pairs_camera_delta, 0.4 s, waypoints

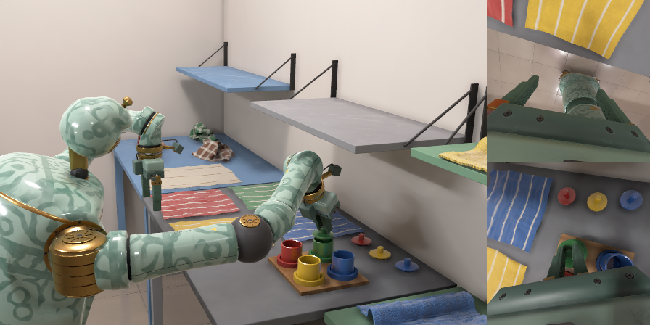R 206 163 1430, 33 72 61, 75 20 -64, 15. L -250 100 1512, -1 97 26, 39 24 -89, 110. Base. Camera 1408, 1 -97 -26

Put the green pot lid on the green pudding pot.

R: position x=+1 y=+6 z=+1 rotation rx=+0.4 ry=+0.0 rz=+0.1 grip=-5 | L: position x=+0 y=+0 z=+0
